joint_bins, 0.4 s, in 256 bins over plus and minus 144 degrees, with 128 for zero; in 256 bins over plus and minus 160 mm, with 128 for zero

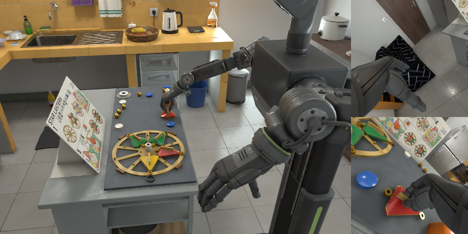R joints -32 64 13 87 81 -28 -19, 393 -545 49, 7 0 -100, 100 1 7, 4, tips 13 31 104, 21 47 106, 5 48 105, -8 33 50, -18 33 45. L joints 56 119 -39 124 105 -61 16, 358 430 427, 0 0 -100, -100 0 0, 81, tips 13 10 103, 18 -89 104, 3 -90 105, -11 -90 102, -24 -88 86. Torso joints 852. Base. Camera 496 800 830, -9 -85 -52, -99 11 0

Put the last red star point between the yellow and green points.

136 132 121 134 135 122 118 0 128 128 128 128 128 128 128 128 128 128 128 127 128 129 127 128 128 128 128 128 128 128 255 128 128 128 128 128 128 128 128 128 128 128 128 128 128 128 128 128 128 128
